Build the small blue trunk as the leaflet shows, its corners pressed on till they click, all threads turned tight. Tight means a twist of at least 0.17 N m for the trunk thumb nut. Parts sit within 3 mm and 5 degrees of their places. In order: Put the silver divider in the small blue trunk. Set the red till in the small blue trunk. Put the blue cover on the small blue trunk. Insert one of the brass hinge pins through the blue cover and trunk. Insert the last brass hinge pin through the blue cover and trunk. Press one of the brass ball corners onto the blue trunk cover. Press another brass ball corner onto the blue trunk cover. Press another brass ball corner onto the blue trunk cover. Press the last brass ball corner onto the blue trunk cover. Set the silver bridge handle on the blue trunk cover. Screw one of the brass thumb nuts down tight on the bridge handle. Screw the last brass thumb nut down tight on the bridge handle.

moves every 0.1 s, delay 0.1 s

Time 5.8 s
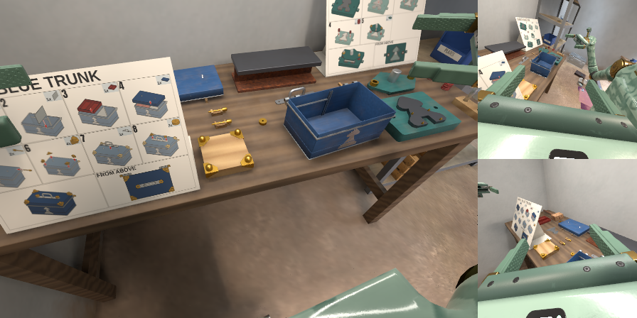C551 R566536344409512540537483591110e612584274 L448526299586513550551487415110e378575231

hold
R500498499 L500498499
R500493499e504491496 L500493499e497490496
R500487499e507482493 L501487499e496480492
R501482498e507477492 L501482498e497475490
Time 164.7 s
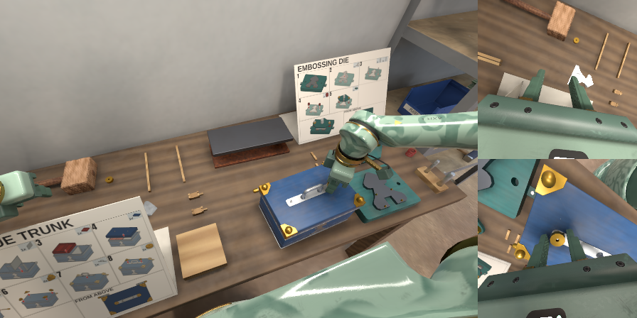C551 R566636340501600500454501411032e617546303 L387604317479587545590499544044e365529235

R500500500500454500500
R500500500500443500500
R500499500500442500500
R500499500500442500500
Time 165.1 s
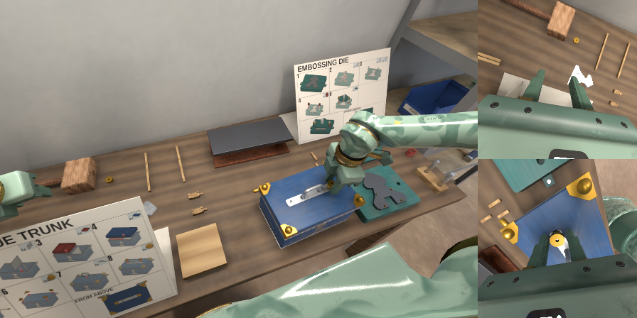C551 R566636340501600500519500402032e617546304 L387604317479587545590499544044e365529235

R501500499500442499500
R501500500500441499500e498494504
R500499500500441500500
R500499500500442500500
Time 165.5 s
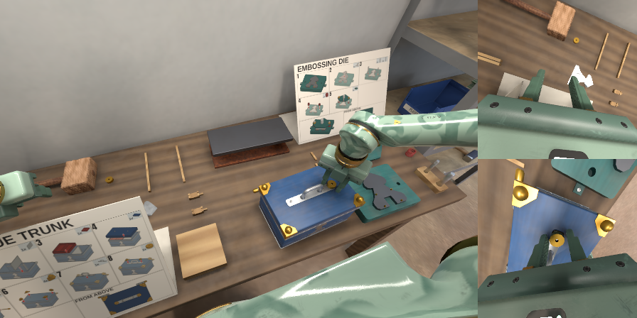C551 R566636340501600500588499452032e617545304 L387604317479587545590499544044e365529235

R500500499499443500500
R500500500499442500500
R500500500500442500500
R500499500500442500500
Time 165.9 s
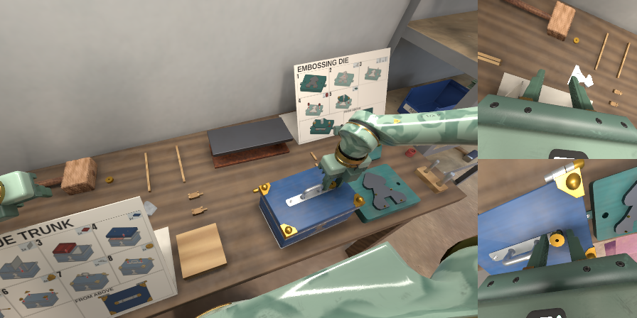C551 R566636340501600500593500535032e616544305 L387605317479587545590499544044e365529235

R500499500500442500500
R500500499500441500500
R500500499500441500500e498496503
R500499500500442500500
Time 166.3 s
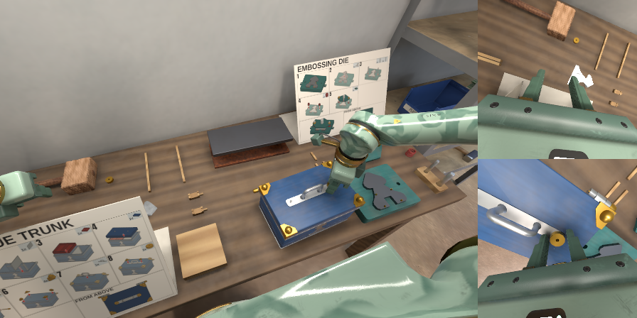C551 R566636340501600500533500595032e616543305 L387604317479587545590499544044e365529235

R500499500500442500500
R500500500500442499500
R500500500500443499500
R500500500499442500500
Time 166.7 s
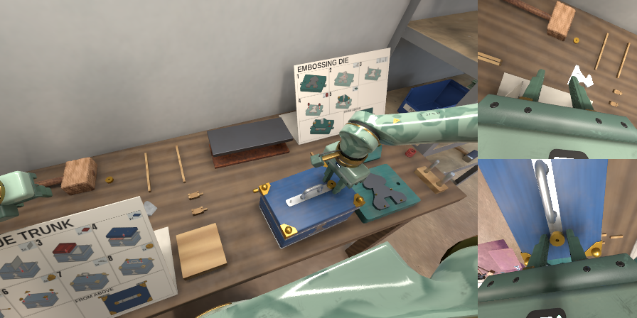C551 R566636340501600501449500586032e616542306 L387605317479587545590499544044e365529235

R500499500499441500500e498496503
R500499499500443500500
R500499499500442500500
R501500499500442499500
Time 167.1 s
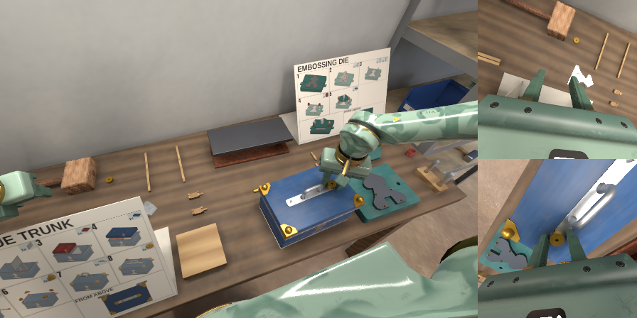C551 R566636340500600500401500516032e615540307 L387604317479587545590499544044e365529235

R500500501500446499467e496496505
R500500500499466500500
hold
R500500499500498500500
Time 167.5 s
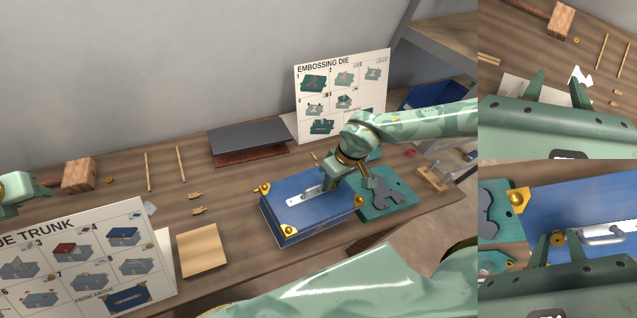C551 R566636340500600500411500455032e615539308 L387604317479587545590499544044e365529235

hold
hold
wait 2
R500500500500525500500
R500500500500549500500
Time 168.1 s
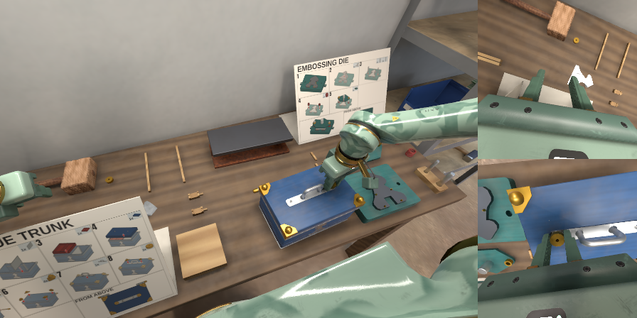C551 R566636340500600500411500454024e614539308 L387604317479587545590499544044e365529235

R500500500500557500500
R500500500501557500500
R500500500501558500500
R500500500500558500500e500501500
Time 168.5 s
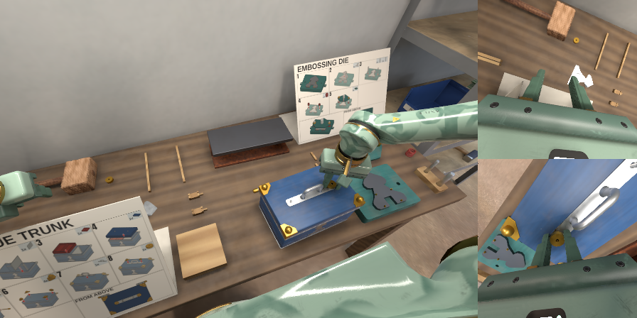C551 R566636340501600500405501532024e615541307 L387604317479587545590499544044e365529235

R500500500500558500500
R500500500500558500500
R500500500501558500500
R500500500501558500500
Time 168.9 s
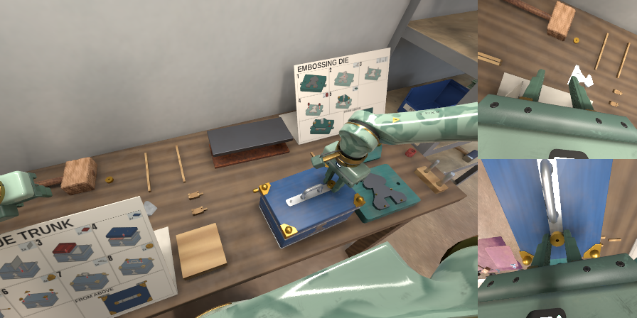C551 R566636340501600500463501593024e615542306 L387604317479587545590499544044e365529235

R500500500501558500500
R500500500501558500500
R500500500501557500500e501500499
R500500500501558500500
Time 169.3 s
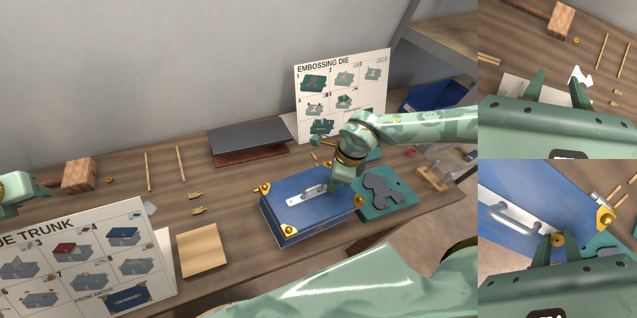C551 R566636340501600499547500588024e616544305 L387604317479587545590499544044e365529235

R500500500501558500500
R500500500501558500500
R500500500501558500500
R500500500501558500500
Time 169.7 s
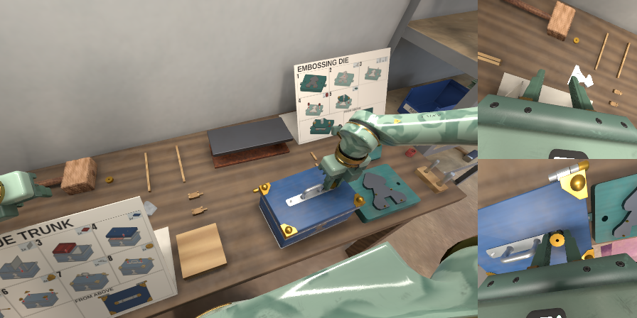C551 R566636340500600500598500521024e616544305 L387604317479587545590499544044e365529235

R500500500500558500500
R500500500500558500500e499500501
R500500500500558500500
R500500500500558500500
